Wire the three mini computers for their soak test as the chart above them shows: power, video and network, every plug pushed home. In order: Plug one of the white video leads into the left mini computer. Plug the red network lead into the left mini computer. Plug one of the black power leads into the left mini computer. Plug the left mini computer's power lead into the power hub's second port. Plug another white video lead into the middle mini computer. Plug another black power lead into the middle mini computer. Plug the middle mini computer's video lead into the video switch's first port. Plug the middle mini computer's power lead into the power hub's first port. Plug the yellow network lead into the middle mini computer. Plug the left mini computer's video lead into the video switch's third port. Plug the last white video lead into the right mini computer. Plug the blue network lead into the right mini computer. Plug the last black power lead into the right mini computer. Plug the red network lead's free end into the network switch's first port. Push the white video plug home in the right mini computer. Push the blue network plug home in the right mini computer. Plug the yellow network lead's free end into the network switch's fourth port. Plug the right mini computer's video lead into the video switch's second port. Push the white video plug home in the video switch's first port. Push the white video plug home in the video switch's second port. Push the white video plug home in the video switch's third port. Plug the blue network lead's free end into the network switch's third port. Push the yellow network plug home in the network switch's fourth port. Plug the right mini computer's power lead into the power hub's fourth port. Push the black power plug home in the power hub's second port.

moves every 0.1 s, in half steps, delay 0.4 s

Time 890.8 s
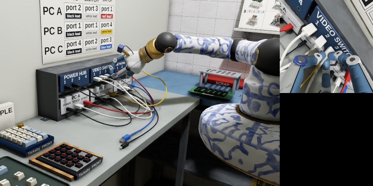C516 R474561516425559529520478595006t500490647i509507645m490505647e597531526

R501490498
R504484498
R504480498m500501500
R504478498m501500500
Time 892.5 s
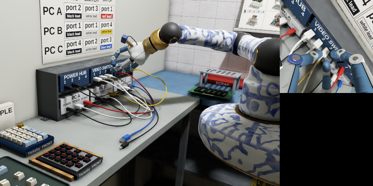C516 R477552513424559528519479596023t500481646i517510646m484510647e601524525

R532502391507438490500
R528510383507438490500
R525516381508436493500e482498504
R520526384508436493500e461512508
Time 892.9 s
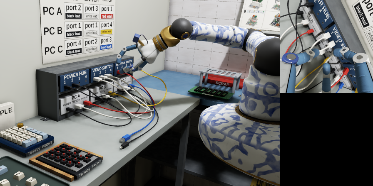C516 R486549498422562506488475596036t500474646i522513646m478513647e611520524

R514536388508438493500e444520511
R512548394509436494500e433526509
R511556406511436496500e431530508
R508566426511438498500
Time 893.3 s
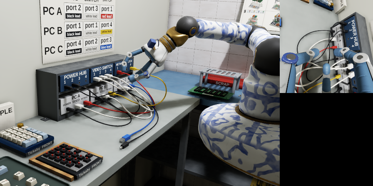C516 R491552477428567481452471583036t500474646i522513646m478513647e609518524

R505574446511442498500e437546500
R504568468508450499500e450546497
R502556487506462499500e468540496
R502532497503480500500e485522496
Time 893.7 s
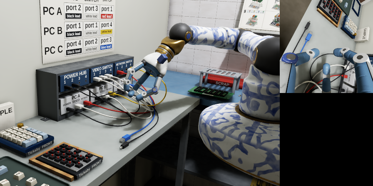C516 R495563452447572455417468546036t500474646i522513646m478513647e594524526

R503512500503492500500
hold
R500500500
R497502500
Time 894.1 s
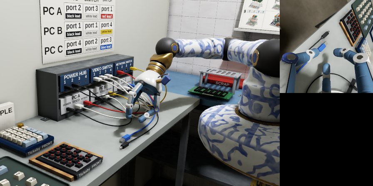C516 R496576446464575445407467516036t500474646i522513646m478513647e587532525

R491510498500502500500
R485518494
R482524491500502500500
R482524494500504500500
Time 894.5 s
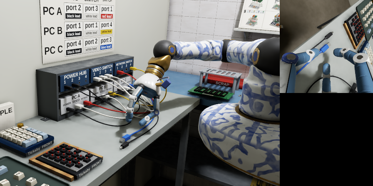C516 R496577446465576445407467514036t500474646i522513646m478513647e586532525

R490524497
R495522496
R498516499
R499510502e500514497
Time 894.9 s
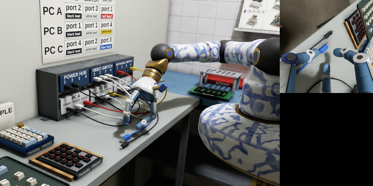C516 R493580445464575445407467515036t500474646i522513646m478513647e583533525

R494506505
R487502508
R483500510
R484498511
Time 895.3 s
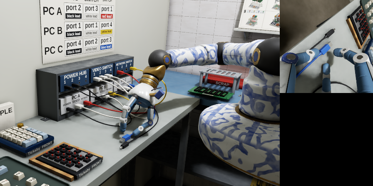C516 R492585445464575445407467517036t500474646i522513646m478513647e582535525

R490498507
R496498502504500498500
R499492494516500489500
R501484488530500480500
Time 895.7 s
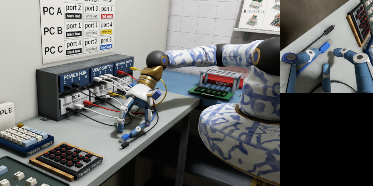C516 R489586446464575445407467517036t500474646i522513646m478513647e581536524

R502484481539500475500e406404479
R501488478540500473500e398412466
R502492477540500473500e395418450
R502496477538500476500e402428444
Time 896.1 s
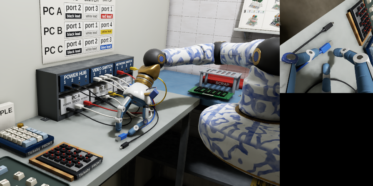C516 R488585447466579449406469515036t500474646i522513646m478513647e577532524

R502500484524500485500e441462463
R500498493509500494500
R502498501
hold
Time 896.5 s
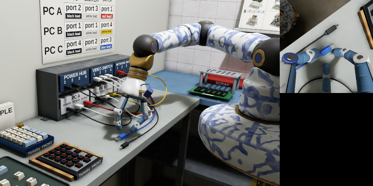C516 R489583443482595473402484509036t500474646i523513646m478513647e557514518

R500502500
R497506498500508500500
R494512495500516500500
R494516498
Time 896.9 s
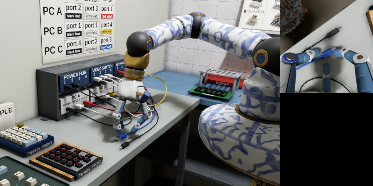C516 R490583441489598484401490507036t500474646i523513646m478513647e549509513

R498516499
R500512500
R500510500
R502508501
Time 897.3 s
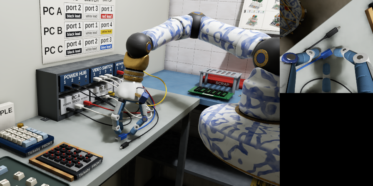C516 R489584441488598485401490514036t500474646i523513646m478513647e547509512

R502506501
hold
Rt500501501m502498500
Rt500504501m503497500
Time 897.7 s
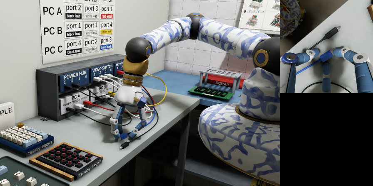C516 R488587441488598484402490514036t500474646i523513647m478513646e547510512

hold
Rt500504500m504498500
Rt500505500m504498500
Rt500505500m504498500
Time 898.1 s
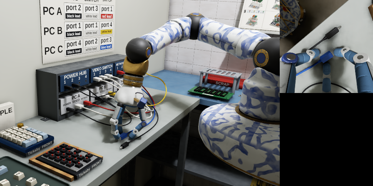C516 R489587441488598484402490514035t500475646i523513647m479513646e547510512

Rm504498500
Rt500504500m504498500
Rt500504500m504498500
Rt500502500m504497500
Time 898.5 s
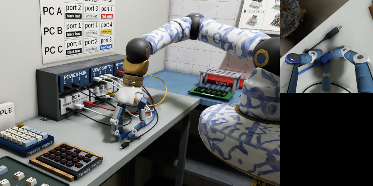C516 R489587441488598484402490514029t500480646i523513647m482510646e547510512

Rt500501499i496498498m503498498
hold
Rm502498498
Ri496498499
R500502500
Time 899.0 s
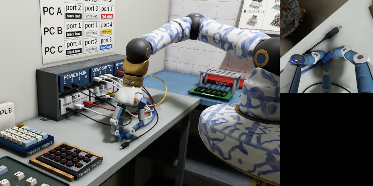C516 R489587441488598484402490514023t500485647i523513647m486509647e547510512

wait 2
R502498501487500510500e530522520
R502496504474500518500
R505496506468500523500i498499500
R504498505468500526500m501499499e586562542
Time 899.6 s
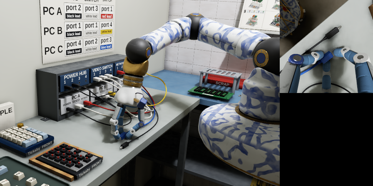C516 R489587441488598484402490514022t500485646i523513646m487508646e547510512

R504498505467500527500
R504498505466500525500
R504500505466500525500
R505502504468500526500e587584508
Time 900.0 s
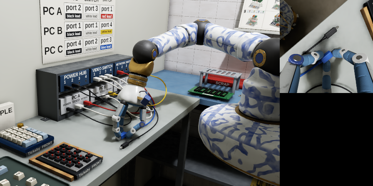C516 R489587441475592468403480517020t500484646i520512646m487508646e562520521

R504502505468502526500
R505502504466500525500e576572492
R503502502466500525500e567550491
R502504504470500523500e558546489
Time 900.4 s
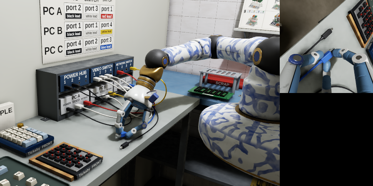C516 R489586442460576448408467523021t500485646i520512646m487509646e580535524

R502502504482500514500e534530491
R500500503492500507500
hold
hold
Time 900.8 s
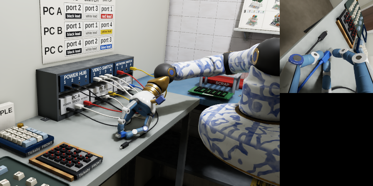C516 R489586442448553433415458532021t500485646i520512646m487509646e594547523

Rt500503499i498499499m502497499e495488504
R500498500t500506498i494496497m507494497
R501496498t500508496i491495495m510492495e492476507
R500494500i492495496e494474508
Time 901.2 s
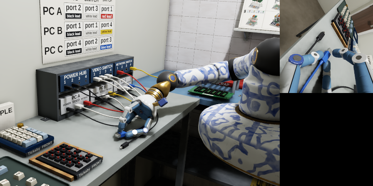C516 R489586442446547430417456535021t500485646i520512646m487509646e596549522

R500492500t500508496i495497498
R500492500m507491495
R500490500
R500490500
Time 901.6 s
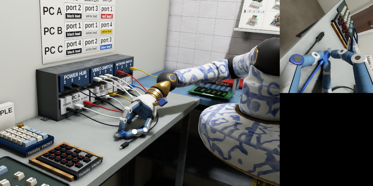C516 R489586442446547430417456535015t500486646i515509644m488508646e595546523

hold
hold
R500498500m506489495
hold
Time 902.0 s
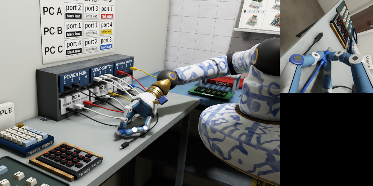C516 R489584442446547430417456535011t500486645i511506642m489509645e595544524

hold
hold
R502466507501514498500
R504432518502530497500e512376517
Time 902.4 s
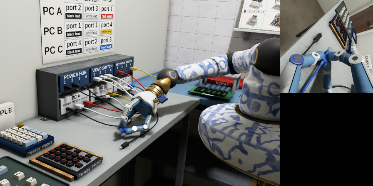C516 R489583442446547430417456535011t500486645i511506642m489509645e595543524

R510412540501540496500
R512412564498546496500m506489495
R513424590498546496500t501510496i498499499m508488494
R512440607498544496500t501512495i495497498m511486492
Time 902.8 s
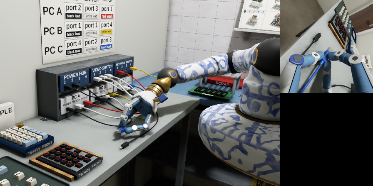C516 R489581443443547433418456537011t500486645i511506642m489508645e595539525

R515456616498544496500t501514493i493496496m513485490
R521466618500542497500t501516491i492496495m516483487
R527476620501542496500t501517490i493496495m518482486
R528484622499542494500t501518489m519481484
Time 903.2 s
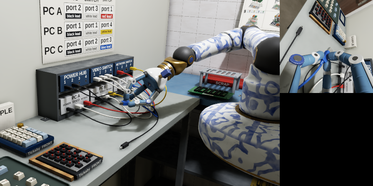C516 R491564456427550453432458560011t500486645i510506641m489508645e606516524

R524492624498540496500t501518490i495497497
R519496624500540497500t501518490
R514500624500540497500
R509504624498540496500
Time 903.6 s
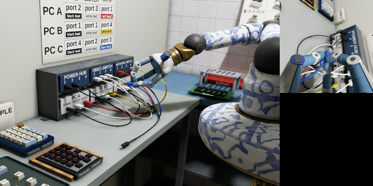C516 R496556484418553480455461580005t500487645i505503638m489508645e627511517

R503510625498542496500
R499514624498546496500m518480484
R489516617498550496500
R479518607498550496500
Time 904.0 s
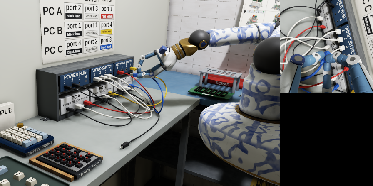C516 R499555507416554500475462589005t500487645i504503638m489508645e633511514

R470518583498542496500
R468516556498532499500
R477510528500518500500m518479484
Rt500519490i493496496m523485484
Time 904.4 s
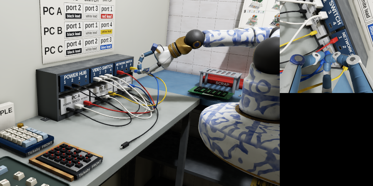C516 R500557534421557524503465594005t500487645i504503638m489508645e630517517

R497500500t500516491i496498498m520486486
Rt500513494i500500501m516489490
Rt500513494i499499500m516487490
hold
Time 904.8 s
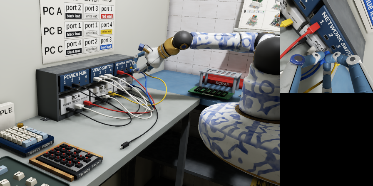C516 R494560547430558540524467591005t500487645i504503638m489508645e620523521

Ri498498499
R500502500502500501500
R500502503504502508500t500514493i497498499m516486489
R499502504506502512500
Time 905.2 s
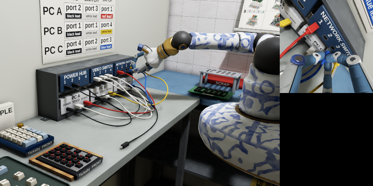C516 R494560547430558541525466591006t500488646i505504639m490510646e620523521

R500502503506502512500
R499500502506500509500
R499500502504500508500t500515492i496497497m517485488
R498500503
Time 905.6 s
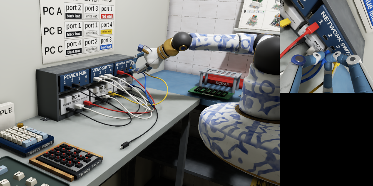C516 R494561548429556542526466590006t500488646i506503640m491510646e620525521

hold
Rt500516492i494497497m518484487
hold
Rt500517491i494496496m519483486
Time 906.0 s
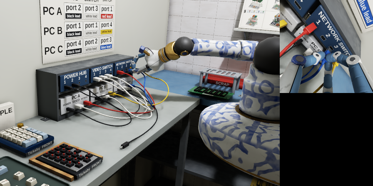C516 R494561548425549544529464589006t500488646i506503640m491511646e622532520

R500502500499500502500t500518490i493495495m520483485
R502502501495502504500i492495495m521482485
R502500501494502505500m521482484
R500500500495502504500t500519490i491495495m521482484
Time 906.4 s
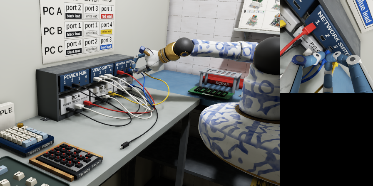C516 R494561549425549544529464589006t500488646i506504640m491511646e622532520

R499500502t500519489i490494494m522481483
R495500504t500520489
R495500504t500520488i489493492m523480482
R493500502t500521488
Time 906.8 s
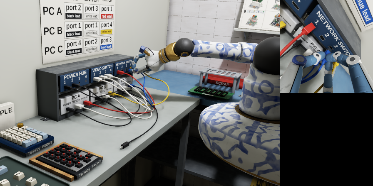C516 R494561549424549544531467589005t500489646i506504640m492511647e623533519

R491500506i488493492m524480481
R487500508
R486500509
hold
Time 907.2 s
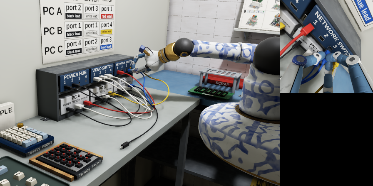C516 R493561549424549544532468589005t500489647i505503641m492511647e622534520

hold
hold
R491502506
R488502506
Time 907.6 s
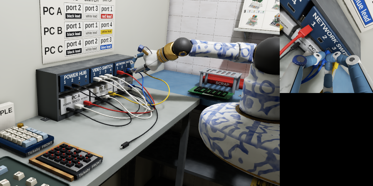C516 R492561550424549544532469589005t500489647i505503640m491511647e620533520

R485502506
R484500508
R484502508
R487504508
hold
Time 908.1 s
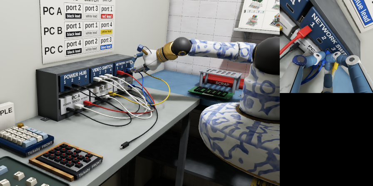C516 R492560550425549544532469589005t500489647i505503640m491511647e620533520

hold
R495502504i490493493m525481481
R500500500t500516491i494496496m519485486
R500500500t500504496i503501502m506493494
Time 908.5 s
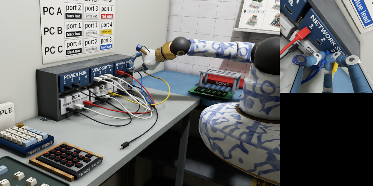C516 R491560551425549544532469589005t500489647i505503640m491511647e619533521

R500500500t500494499i510505505m495499499
R500496500t500492500i512506506m493500500
R503490500t500493500m492500500
R504484498t500496501m492499501
R505480496t500499500m494499500
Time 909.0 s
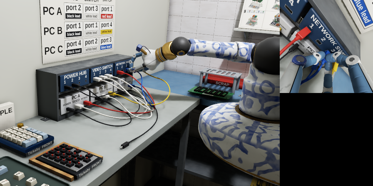C516 R491560551424549544532468589008t500487646i507504642m490511646e619533521

R505476496t500501500m495499500
R504474498t500501500m498500500
R508478496m502500500
R512482494
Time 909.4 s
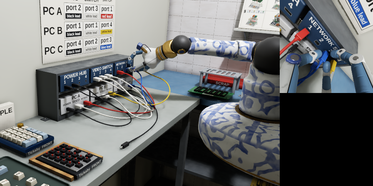C516 R491557550424549544532469590023t500480647i516509646m482509646e620531521

Rm503500500
hold
R500500500
hold
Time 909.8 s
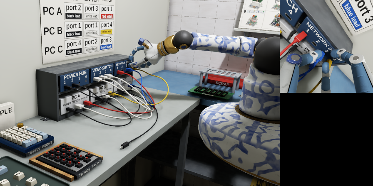C516 R493553549424549544532468589023t500481646i517509646m482509646e622528520

R502500501t500501500i499500500m501500500
R507502510494496498500t500503499i496498499m504498499
R516504522489492494500t500501500i499500500m501500500
R522506527488490493500t500503499i496498499m504498499
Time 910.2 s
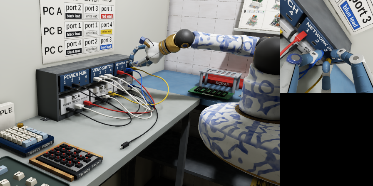C516 R493552549424548544532468590022t500481646i517509646m483509646e622527520

R522508527488490493500t500499501i501501501m499501501
R521512526488492493500
R519514524489492494500i502501501
R511510516494494495500
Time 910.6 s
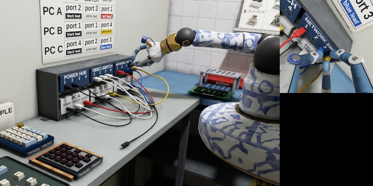C516 R495553552424552539527472592018t500483646i514509646m485508646e624524520

hold
R500500500
hold
hold
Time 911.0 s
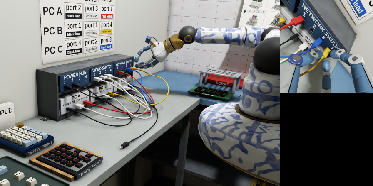C516 R500556557424558529520479596020t500482647i515509647m485509647e626517518

R498506499
R497514500
R497516500
R497516500
R496516499
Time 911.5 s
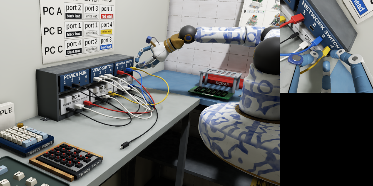C516 R500556557425559529520479596020t500482647i515509647m485509647e626517519

R496516499
R497510500
R496502502
hold
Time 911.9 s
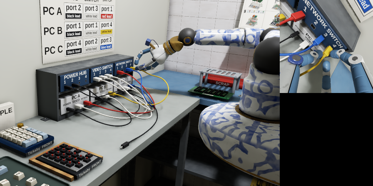C516 R499560557425559529520479596020t500482647i515509647m485509647e625519519

hold
hold
Rt500506500i495497500m505497500
R500500500
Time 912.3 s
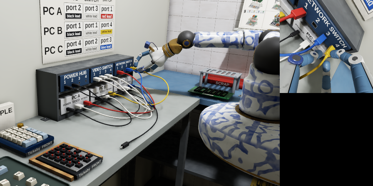C516 R498561557425559529520479596020t500482647i515509647m485509647e624520519

Rt500506500
Rt500506499i499499499m505497499
Rt500506500m505497500
Rt500501500
Rt500503499i496497499m502499499
